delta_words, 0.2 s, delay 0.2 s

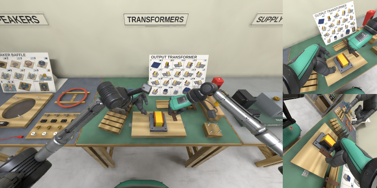R 176 479 337, 2 99 16, -100 2 -3, 5, tips 15 32 124, 16 60 125, 7 45 62, -10 43 56, -22 42 51. L 19 380 304, 42 90 -5, -12 0 -99, 26, tips 15 -18 125, 15 -75 126, 6 -43 74, -10 -40 66, -22 -39 60. Base. Head 0 42. Camera 584, 0 70 72, 100 0 0

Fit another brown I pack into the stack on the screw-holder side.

R left 31 down 16 near 66 cw 1 tipleft 1 close 5t502519493i503483493m500500500r500500500l500500500 L right 0 close 1t500500500i500500500m500500500r500500500l500500500 B500500500
